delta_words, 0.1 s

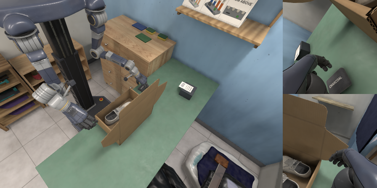R -216 690 357, 26 92 30, 75 0 -66, 80, tips 15 -1 124, 21 95 125, 4 95 125, -13 95 122, -28 96 107. L 88 963 824, 15 96 23, -83 -1 55, 71, tips 15 -5 124, 24 -91 126, 6 -90 125, -10 -40 66, -21 -39 60. Base. Camera 1769, 7 79 60, 100 -8 0

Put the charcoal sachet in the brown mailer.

R right 0t500500500i500500500m500500500r500500500 L right 4 down 19 away 4 tipaway 0 close 9t500495500i500504500m500505500r500500500l500500500 B500500500
